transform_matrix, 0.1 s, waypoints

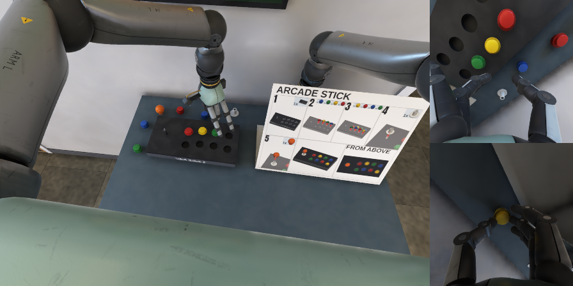R 657 -222 833, 1 1 -100, -90 43 -1, 19, tips 0 -17 144, 23 25 147, 0 20 149, -23 25 147. L 576 88 896, 0 1 -100, 78 63 0, 37, tips 0 28 145, 23 -102 130, 0 -26 146, -23 -103 129. Base. Head 8 60. Camera 123 9 1477, 49 7 -87, 14 -99 0
right matrix: -0.428 -0.904 0.011 0.657 -0.904 0.428 0.007 -0.222 -0.011 -0.007 -1.000 0.833; gripper: 0.019; thumb: 0.000 -0.017 0.144; index: 0.023 0.025 0.147; middle: 0.000 0.020 0.149; ring: -0.023 0.025 0.147
left matrix: -0.629 0.778 -0.004 0.576 0.778 0.629 0.006 0.088 0.007 0.001 -1.000 0.896; gripper: 0.037; thumb: 0.000 0.028 0.145; index: 0.023 -0.102 0.130; middle: 0.000 -0.026 0.146; ring: -0.023 -0.103 0.129
base: 0.000 0.000 0.000
head: 0.139 1.045

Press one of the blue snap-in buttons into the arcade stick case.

right matrix: -0.428 -0.904 0.011 0.658 -0.903 0.428 0.013 -0.223 -0.017 -0.004 -1.000 0.833; gripper: 0.005; thumb: 0.000 -0.011 0.142; middle: 0.000 0.013 0.147
left matrix: -0.790 0.613 0.001 0.592 0.613 0.790 0.007 0.097 0.004 0.006 -1.000 0.893; index: 0.023 -0.101 0.130
base: 0.001 0.000 0.000
head: 0.137 1.042
